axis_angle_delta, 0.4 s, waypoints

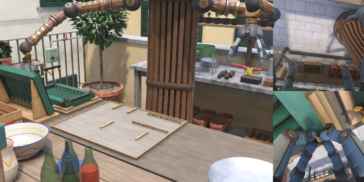R 461 -867 87, 0 0 -100, -3 -100 0, 21, tips 0 -20 179, 19 0 179, 9 21 179, -19 0 179. L 395 549 405, 0 0 -100, 63 -77 0, 195, tips 0 110 179, 110 0 179, 0 -110 179, -110 0 179. Base. Camera 2085 583 728, -89 -35 -31, -37 93 1

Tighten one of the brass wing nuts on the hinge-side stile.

right position: 0.1 -0.1 0.0; rotation: 0.02 0.20 -0.98 2.2; gripper: 0.6; thumb: 0.0 0.3 -0.2; index: 0.0 0.0 0.0; middle: -1.8 -0.7 -0.3; ring: 0.0 0.0 0.0
left position: 0.0 0.0 0.0; rotation: -0.90 0.43 0.00 0.1
base: 0.0 0.0 0.0
